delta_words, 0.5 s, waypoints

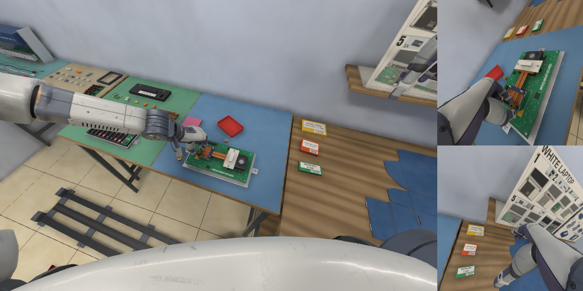R 416 208 325, 0 100 0, 73 0 69, 96, tips 15 -12 123, 21 106 124, 4 106 125, -13 107 122, -28 104 102. L -78 513 346, 0 100 0, -82 0 -57, 3, tips 14 -35 124, 16 -60 125, 7 -45 62, -10 -42 56, -22 -42 51. Base. Head -5 54. Camera 574, 0 81 59, 100 0 0

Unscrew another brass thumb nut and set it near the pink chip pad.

R right 0 L right 0 ccw 53 close 3t502490497i501511496m500500500r500500501l500500500 B500500500
